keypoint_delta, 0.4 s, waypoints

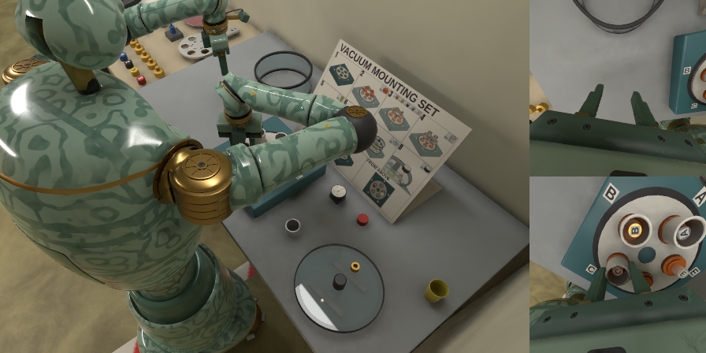R -100 753 638, 0 100 1, 100 0 -7, 38. L -166 676 913, 1 100 1, 20 1 -98, 50. Base. Camera 842, -5 81 58, 100 6 0

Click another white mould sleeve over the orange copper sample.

R500515500511501499490501500 L500501500 B500500500
